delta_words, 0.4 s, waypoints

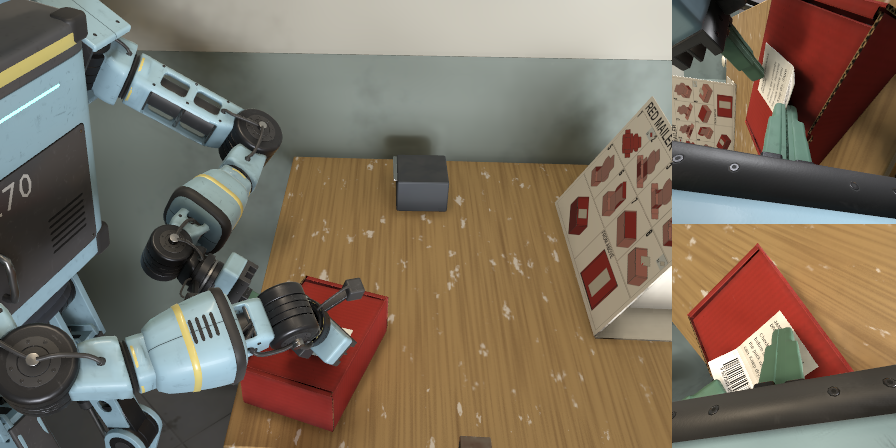R -7 821 859, 32 74 59, 68 25 -69, 0. L -101 818 897, 84 50 -20, -49 87 11, 0. Base. Camera 917, -1 58 82, 100 1 0

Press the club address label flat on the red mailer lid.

R left 1 down 8 near 1 tipaway 0 open 1 L up 1 tipaway 0 B500500500
